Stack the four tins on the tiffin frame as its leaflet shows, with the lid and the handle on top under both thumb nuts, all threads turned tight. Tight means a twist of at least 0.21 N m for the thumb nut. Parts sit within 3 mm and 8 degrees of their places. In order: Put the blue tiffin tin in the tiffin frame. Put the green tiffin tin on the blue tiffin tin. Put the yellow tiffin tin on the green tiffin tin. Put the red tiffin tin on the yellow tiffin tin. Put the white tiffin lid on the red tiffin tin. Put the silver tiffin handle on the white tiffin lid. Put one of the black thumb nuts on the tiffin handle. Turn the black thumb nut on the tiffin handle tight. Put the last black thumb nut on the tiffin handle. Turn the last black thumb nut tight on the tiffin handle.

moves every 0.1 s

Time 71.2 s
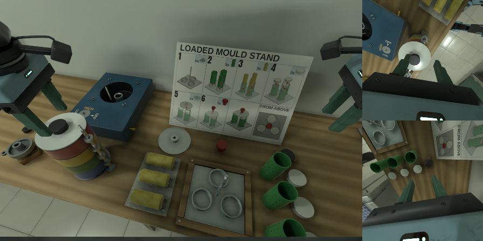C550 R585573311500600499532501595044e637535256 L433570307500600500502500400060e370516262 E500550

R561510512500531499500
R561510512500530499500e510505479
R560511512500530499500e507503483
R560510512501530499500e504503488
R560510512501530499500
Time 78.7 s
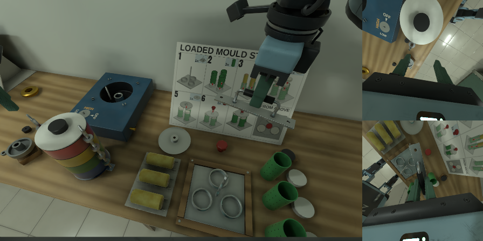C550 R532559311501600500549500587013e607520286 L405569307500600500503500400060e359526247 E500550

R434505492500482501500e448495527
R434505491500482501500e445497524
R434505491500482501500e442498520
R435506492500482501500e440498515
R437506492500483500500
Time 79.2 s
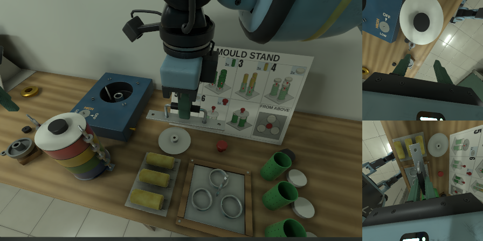C550 R497562306501600499517500599013e577518298 L405570307500600499503499400060e359526247 E500550

R443503493500485500500
R456503494500488501500
R472502497500492501500
R487501499500496501500
R496500500
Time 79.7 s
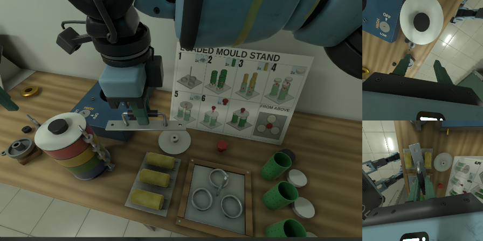C550 R480563303501600500501500600013e557518299 L405569307500600500503500400060e359526247 E500550

hold
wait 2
B500502499
B499506498
L499500500 B499510496
B498513494
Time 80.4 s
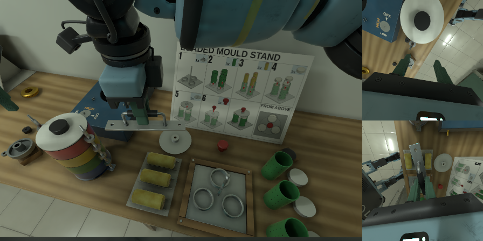C550 R480563303500600499501501600013e557518299 L405569307500600500503500400060e359526246 E500550

B498517493
B497521492
B497524490
B496527489
B496529488
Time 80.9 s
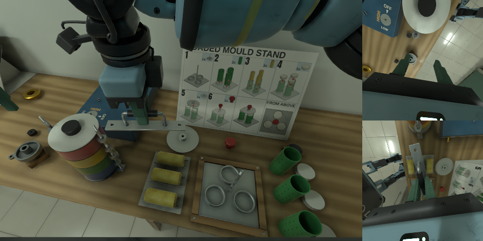C550 R480563303500600499501501600013e557518299 L405569307500600500503500400060e359526246 E500550

B496532487
B496534486
B496536485
B495537484
B495538484
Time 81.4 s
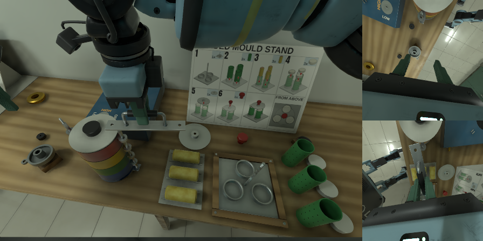C550 R480563303501600499501501600013e555518299 L405569307500600500503500400060e357526247 E500550

B495538484
B495538484
B495538484
B496538485
B496536485
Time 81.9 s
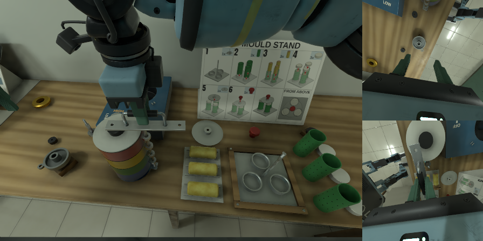C550 R480563303501600500501500600013e557518300 L405569307500600500503500400060e359526247 E500550

B496535485
B495533486
B496531488
B496528489
B497525489
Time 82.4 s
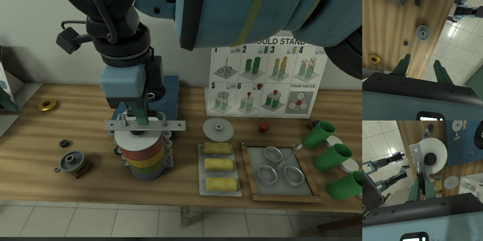C550 R480563303501600500501500600013e557518300 L405569307500600500503500400060e359526247 E500550

B497522490
B498518492
B498515494
B498511496
B499508497
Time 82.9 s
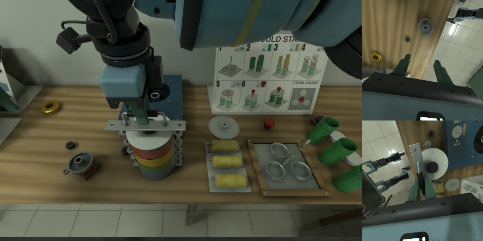C550 R480563303501600499501501600013e557518299 L405569307500600500503500400060e359526246 E500550

hold
hold
hold
hold
hold
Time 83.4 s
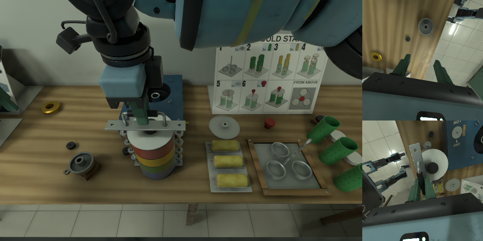C550 R480563303501600499501501600013e557518299 L405569307500600500503500400060e359526246 E500550

hold
hold
hold
R501501500
R501503500
R501504500
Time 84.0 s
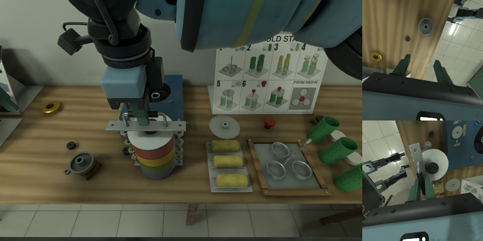C550 R481564304501600499501501600013e557519300 L405569307500600500503500400060e359526247 E500550

R501503499
hold
R500500500
hold
hold
R500501504
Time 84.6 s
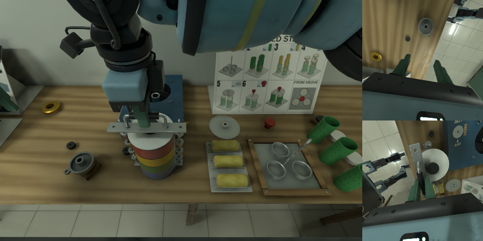C550 R481565304501600499501501600013e557519300 L405569307500600500503500400060e359526246 E500550

R499502510
R499503516
R499504519499500500500
R499505516
R499504510
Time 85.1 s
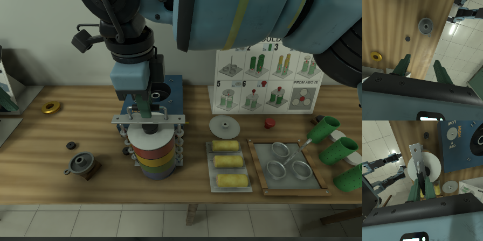C550 R480567311501600498500502600013e556522300 L405569307500600500503500400060e359526246 E500550

R499503504
R499504501
R500507500
R500508500
R501509500
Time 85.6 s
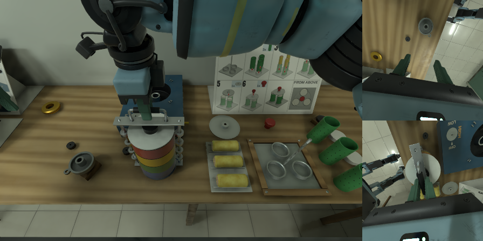C550 R480571312500600499501501600013e556523301 L405569307500600500503500400060e359526246 E500550

R500509500
R500507500
R500504500
hold
hold
R500503500500500500531
